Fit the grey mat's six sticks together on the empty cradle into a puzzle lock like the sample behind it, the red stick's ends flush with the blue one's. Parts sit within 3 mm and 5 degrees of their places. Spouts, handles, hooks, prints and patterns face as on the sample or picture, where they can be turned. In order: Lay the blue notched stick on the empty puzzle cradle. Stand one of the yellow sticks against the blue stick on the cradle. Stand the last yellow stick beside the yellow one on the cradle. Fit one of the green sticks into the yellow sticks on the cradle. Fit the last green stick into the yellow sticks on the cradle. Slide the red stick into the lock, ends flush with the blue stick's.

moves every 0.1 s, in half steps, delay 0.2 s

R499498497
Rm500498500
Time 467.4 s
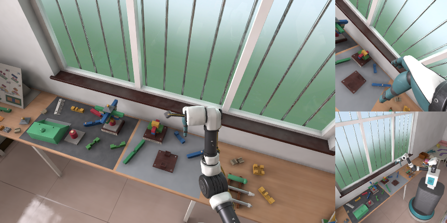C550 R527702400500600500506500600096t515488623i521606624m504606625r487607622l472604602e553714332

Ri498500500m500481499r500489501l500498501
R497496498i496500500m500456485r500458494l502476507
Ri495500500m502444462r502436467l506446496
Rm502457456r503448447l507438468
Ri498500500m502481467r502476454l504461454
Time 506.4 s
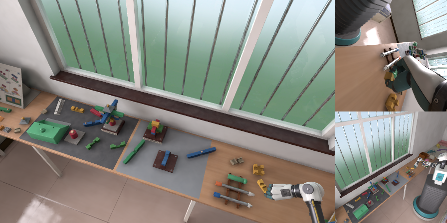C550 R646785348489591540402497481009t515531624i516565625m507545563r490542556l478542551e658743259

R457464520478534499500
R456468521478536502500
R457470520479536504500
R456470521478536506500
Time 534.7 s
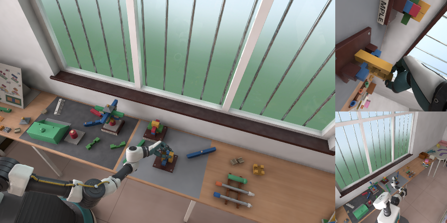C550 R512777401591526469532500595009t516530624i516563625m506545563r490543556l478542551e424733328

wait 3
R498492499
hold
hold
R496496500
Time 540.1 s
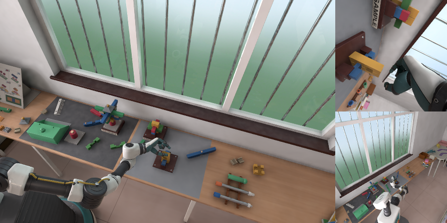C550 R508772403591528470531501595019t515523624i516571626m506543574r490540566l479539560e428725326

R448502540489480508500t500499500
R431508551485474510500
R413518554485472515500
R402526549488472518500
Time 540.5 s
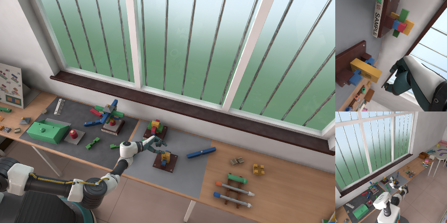C550 R501773408593530477522507597022t515521624i515573626m506543574r490540566l479539560e428725326

R394530542491474520500
R391532536494476519500
R389532530496476520500
R391528527494476519500
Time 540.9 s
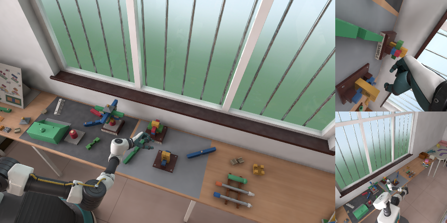C550 R485778417592538490504516599022t515521624i515573626m506543574r490540566l479539560e427727325

R389528523494476519500
R386528519492476518500
R385524514492474518500
R383516513491472516500
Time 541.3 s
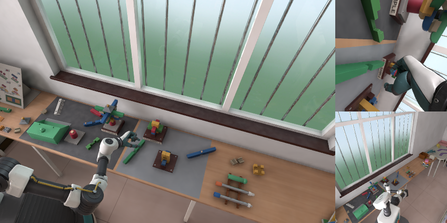C550 R460786424586551504484519597022t515521624i515573626m506543574r490540566l479539560e422735322

R381510512494470515500
R382506510496468516500
R382506506497470517500
R383506501497472517500
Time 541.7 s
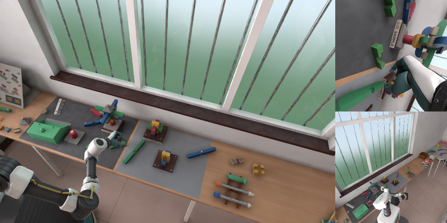C550 R437790427578560517464521591022t515521624i515573626m506543574r490540566l479539560e416743319

R383506497501474519500
R383502492503472520500
R382496490504472523500
R384492486504472523500
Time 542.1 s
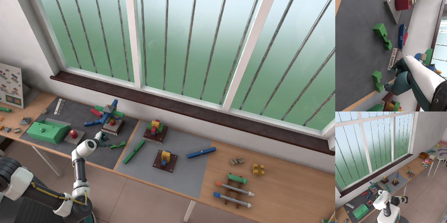C550 R413792427566569531445516582022t515521624i515573626m506543574r490540566l479539560e407752316

R390488484504472521500
R398486482506472517500
R421488486505478512500
R445490488504484509500
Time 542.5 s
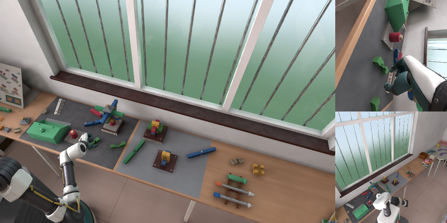C550 R393791425551575543430507571022t515521624i515573626m506543574r490540566l479539560e398758311

R471494495
R489496499501496503500
hold
hold
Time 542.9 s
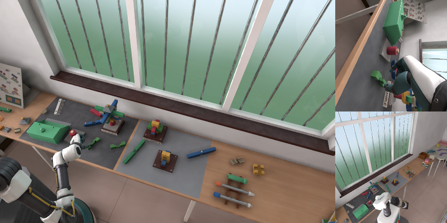C550 R381789423540576550422500563022t515521624i515573626m506543574r490540566l479539560e392760307

R497500501
hold
R497498501
hold
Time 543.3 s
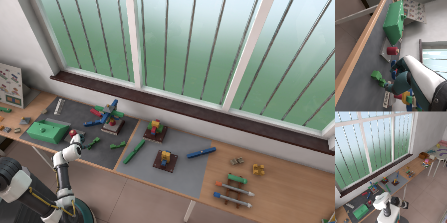C550 R381790423540577551422499562022t515521624i515573626m506543574r490540566l479539560e393760307

R497500501
R498514499
R498532499
R499546497
R498550499
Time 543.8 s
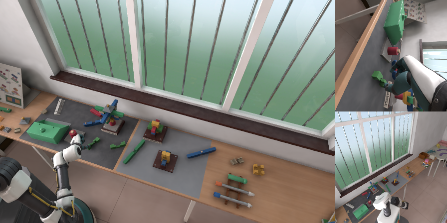C550 R381791423540577550422500563022t515521624i515573626m506543574r490540566l479539560e392761307

R498542499
R497530501
R499514502
hold
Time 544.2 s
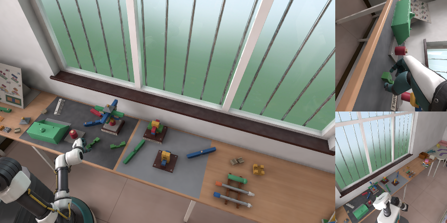C550 R381801422540577550422500563022t515521624i515573626m506543574r490540566l479539560e386763306

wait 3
R497498501
hold
R499500502
hold
hold
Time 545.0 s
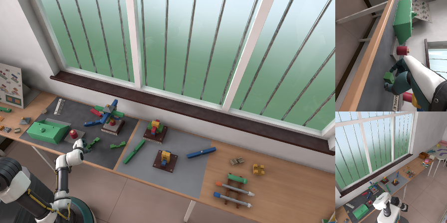C550 R381802422540577550422500563022t515521624i515573626m506543574r490540566l479539560e385764306

hold
Rt500505500i500494500
hold
Ri500494500
Rt500504500i500494500
R497498501t500503500i500494500
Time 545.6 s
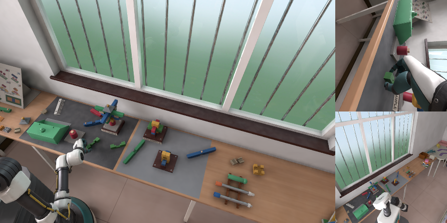C550 R381802423540577550422500563017t515524624i515569626m506543574r490540566l479539560e385764306

Rt500504500i501494500
Rt500501500i501495500
Rt500504499i501494498r500500499l500500499
Rt501509498i501490497m500500497r500500497l500500498
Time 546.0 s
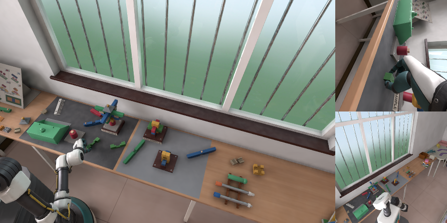C550 R381802423540577550422499563011t515527624i515564626m506543574r490540566l479539560e385764306

Rt502514496i502487495l501500497
Ri502488496m500500497r500500497
Rt501514496i502487496m500500497r500500497l501501497
Rm500500497r500500497
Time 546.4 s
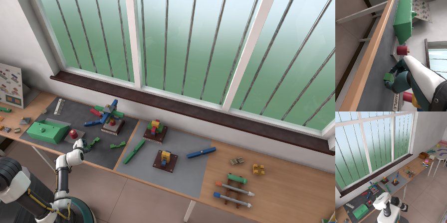C550 R381802423540577550422499563010t515528624i515561625m507543572r490540564l479539558e385764306

Rt501513497m500500497r500500497l500500498
Rm500500497r500500497l500500498
R497494501
R497482501m500500497r500501497l500501498
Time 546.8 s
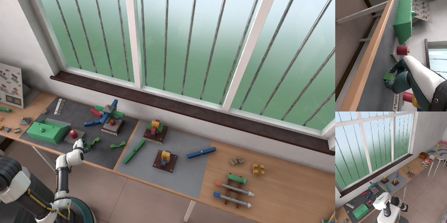C550 R381802423540577550422499563009t515528624i515562626m507544568r490540560l479539555e385764306

R497464501
R499442502m500500497l500501498
R498430499
R498436499m500501498r499501499l500501499
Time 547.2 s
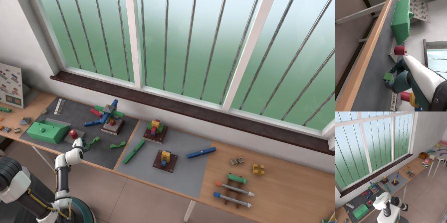C550 R381798423540577550422499563009t515528624i515562626m507544565r490541557l479540552e386763306

R497450501
R497472501
Rr500502499
R497498501
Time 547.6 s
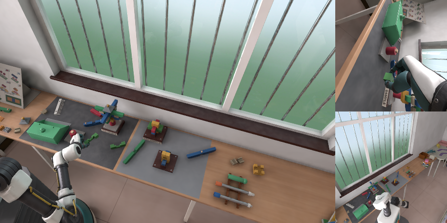C550 R381787423540577551422499562010t515528624i515562626m507545563r490541556l478541551e395759307

hold
hold
B501501496
B505502484
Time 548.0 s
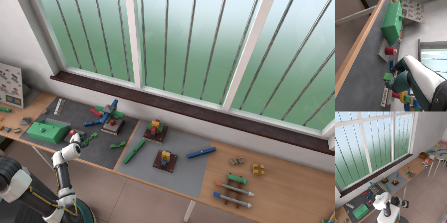C550 R381786423540577550422499563010t515528624i515562626m507545563r490543556l478541551e396758308

B511504466
B517506450
B522508438
B524509432
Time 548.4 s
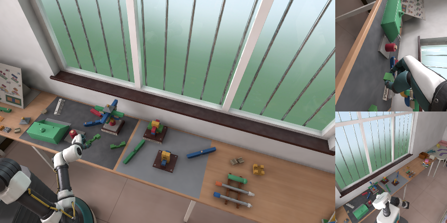C550 R386786420543576548426499567010t515528624i515562626m507545563r490543556l478541551e394759306

B523509431
B521508437
B517507447
B512505463
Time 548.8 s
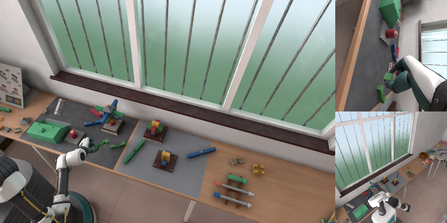C550 R400787413551577539440500580010t515528624i515562626m507545563r490543556l478541551e386759299

B506502481
hold
hold
R498496499
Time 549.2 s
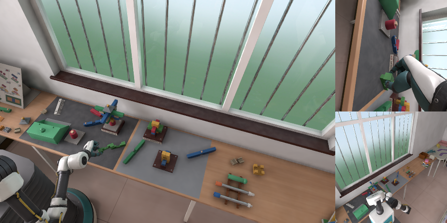C550 R406787409555577534448500585010t515528624i515562626m507545563r490543556l478541551e380758295

hold
hold
hold
hold
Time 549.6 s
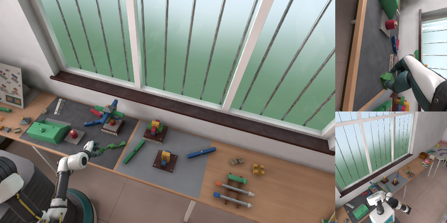C550 R406786408555577534448499585010t515528624i515562626m507545563r490543556l478541551e380758295

hold
R515492502500504500500
R537486503500510500500
R569478504500518500500
R593474506500524500500
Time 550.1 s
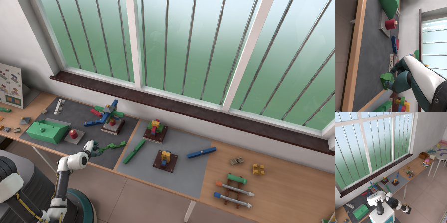C550 R407786408555577533449499586010t515528624i515562626m507545563r490543556l478541551e382758295

R608468507500528500500
R612464508501530498500
R613464506501530498500
R613464506501530498500
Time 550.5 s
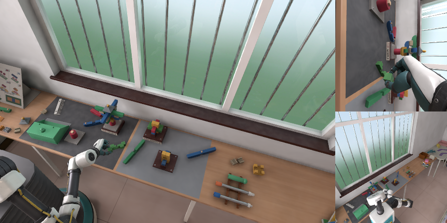C550 R424782409559577525462499592010t515528624i515562626m507545563r490543556l478541551e401744296

R615464507500530500500
R617464508500532500500
R616464505501532498500
R616464505501530498500
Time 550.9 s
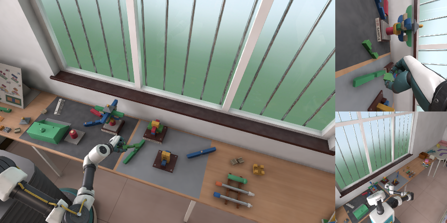C550 R447775409563577513481499598010t515528624i515562626m507545563r490543556l478541551e416726301

R616464505501530498500
R616466505500530500500
R615468507500530500500
R613474506501532498500
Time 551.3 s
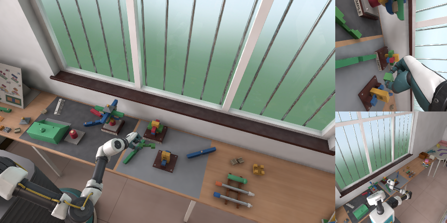C550 R471769410564577500502499600010t515528624i515562626m507545563r490543556l478541551e417730310

R595500507501532498500
R568528506498530499500
R534546505498520499500t502514496
R509544505
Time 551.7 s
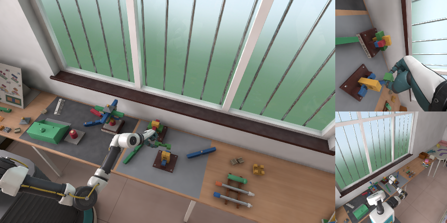C550 R493765410562577487523498597010t515528624i515562626m507545563r490543556l478541551e415739328

R497528501
hold
hold
hold
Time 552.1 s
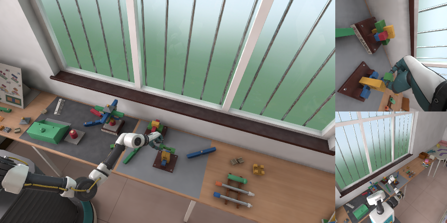C550 R498773411561577481532499595010t516528624i515562626m507545563r490543556l478541551e411745337

hold
R496496500
R496498500499500497500
R495504497496500495500
R495510497495498493500
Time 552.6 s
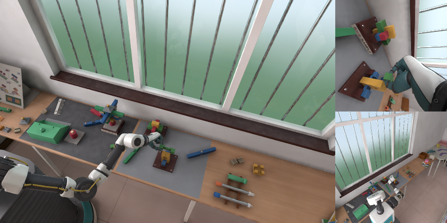C550 R498773411561577481532498595010t516528624i515562626m507545563r490543556l478541551e410745337

R495512497493498492500
R495514497
R497512496497500496500
R499514497
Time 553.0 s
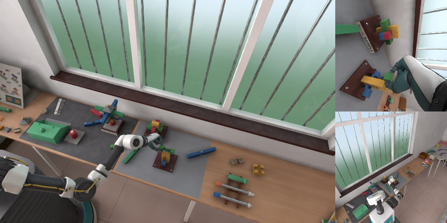C550 R498775411564574479531500595010t516528624i515562626m507545563r490543556l478541551e409747337

R498514499
R496510500
R497504498
hold
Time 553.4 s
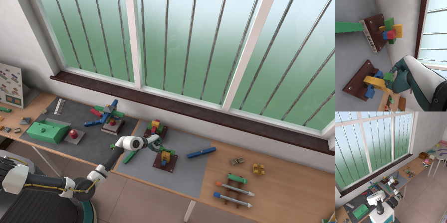C550 R498779410565573478531501595010t516528624i515562626m507545563r490543556l478541551e407748338

R498496499
hold
R498496499
R497508498
R497520498t500513497
R496528495
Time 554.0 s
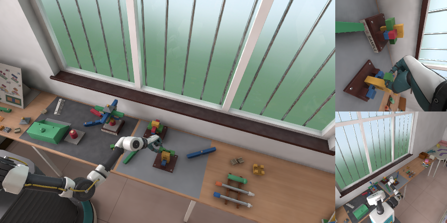C550 R498780410565573478531501595010t516528624i515562626m507545563r490543556l478541551e407748338

R496524495
R496516495
R496510495
hold
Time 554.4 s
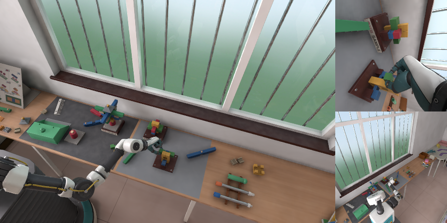C550 R497785410565573478531501595010t515528624i515562626m507545563r490543556l478541551e406750339

R497500496501500503500
R498496499
hold
R497500501
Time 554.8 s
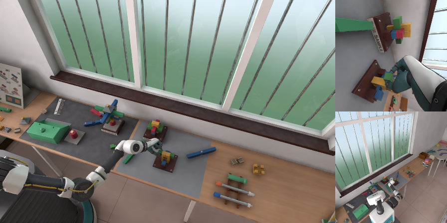C550 R497787409565573478531501595010t515528624i515562626m507545563r490543556l478541551e405750338

R498502499
R498504499
R498504499
hold
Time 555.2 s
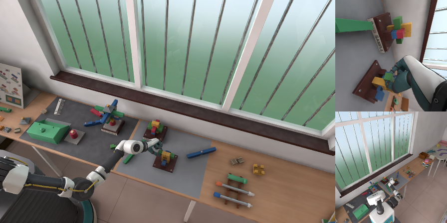C550 R497788410564574479531501595010t515528624i515562626m507545563r490543556l478541551e405750339

hold
hold
hold
hold
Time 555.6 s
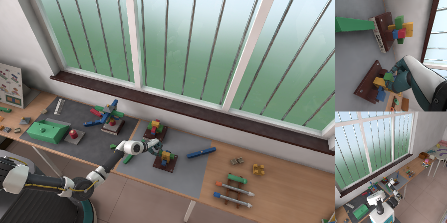C550 R497789410564574479531501595010t515528624i515562626m507545563r490543556l478541551e405751339

R497494498
R495494497
hold
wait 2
R498500499502502501500
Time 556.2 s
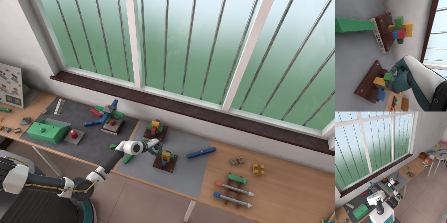C550 R497789409564574479531501595010t515528624i515562626m507545563r490543556l478541551e405751339

R498504499t502514496i502487496
R498506499
R498506499501502498500
hold
hold
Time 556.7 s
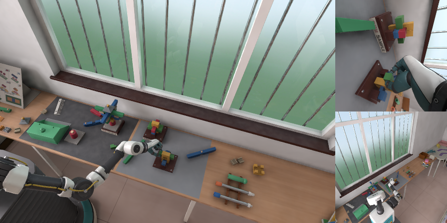C550 R497790409564574478532500595010t516529624i515562626m507545563r490543556l478541551e405751339

R498494499500500500500
hold
hold
R497496498t500507498i501493498
